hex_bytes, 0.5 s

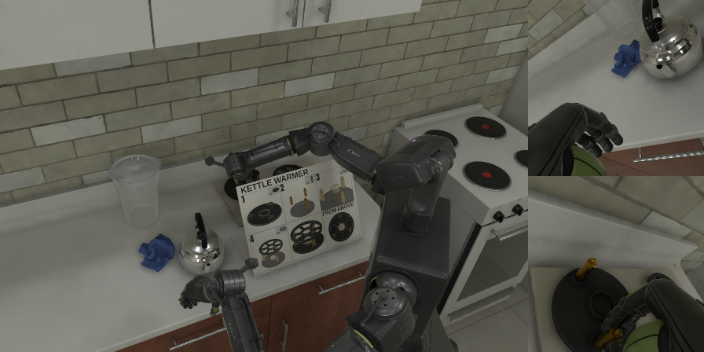R -25 1146 1330, 2 100 3, 34 -4 94, 5, tips 15 35 125, 25 57 126, 6 54 125, -10 43 56, -22 42 51. L -106 1075 763, 1 100 0, 74 -1 -67, 42, tips 15 -18 124, 21 -75 126, 4 -76 125, -13 -76 122, -28 -78 109. Base. Camera 1206, 3 63 78, 100 -5 0

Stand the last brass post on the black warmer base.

800800800800800800A507E56FD81281090C80F8008E48038017E483B8027F28338008008008008008008E8800800800800800800800800800800800800800800800800800800
